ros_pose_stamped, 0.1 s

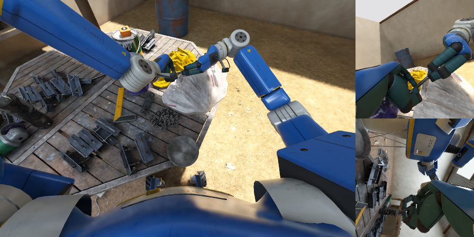R 541 -52 309, 22 87 -44, -87 38 32, 2, tips 18 34 106, 19 58 107, 6 44 67. L 555 -20 280, 26 -44 -86, -95 2 -31, 0, tips 18 -37 106, 19 -53 109, 7 -46 62. Camera 123 -5 635, 53 -4 -85, -7 -100 0
right_pose: {position: {x: 0.5410, y: -0.0523, z: 0.3094}, orientation: {x: -0.391, y: 0.752, z: 0.396, w: 0.354}}
right_gripper: {position: 0.0021}
right_thumb: {thumb_x: 0.0176, thumb_y: 0.0336, thumb_z: 0.1062}
right_index: {index_x: 0.0190, index_y: 0.0578, index_z: 0.1072}
right_middle: {middle_x: 0.0064, middle_y: 0.0437, middle_z: 0.0675}
left_pose: {position: {x: 0.5548, y: -0.0200, z: 0.2797}, orientation: {x: 0.647, y: -0.714, z: 0.263, w: 0.054}}
left_gripper: {position: 0.0000}
left_thumb: {thumb_x: 0.0176, thumb_y: -0.0372, thumb_z: 0.1063}
left_index: {index_x: 0.0188, index_y: -0.0534, index_z: 0.1087}
left_middle: {middle_x: 0.0066, middle_y: -0.0456, middle_z: 0.0624}

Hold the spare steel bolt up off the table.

right_pose: {position: {x: 0.5427, y: -0.0526, z: 0.3086}, orientation: {x: -0.191, y: 0.825, z: 0.474, w: 0.241}}
right_gripper: {position: 0.0000}
right_thumb: {thumb_x: 0.0177, thumb_y: 0.0350, thumb_z: 0.1057}
right_index: {index_x: 0.0193, index_y: 0.0555, index_z: 0.1062}
right_middle: {middle_x: 0.0064, middle_y: 0.0437, middle_z: 0.0674}
left_pose: {position: {x: 0.5547, y: -0.0202, z: 0.2798}, orientation: {x: 0.648, y: -0.713, z: 0.263, w: 0.053}}
left_thumb: {thumb_x: 0.0193, thumb_y: -0.0424, thumb_z: 0.1041}
left_index: {index_x: 0.0202, index_y: -0.0483, index_z: 0.1055}
left_middle: {middle_x: 0.0066, middle_y: -0.0457, middle_z: 0.0623}
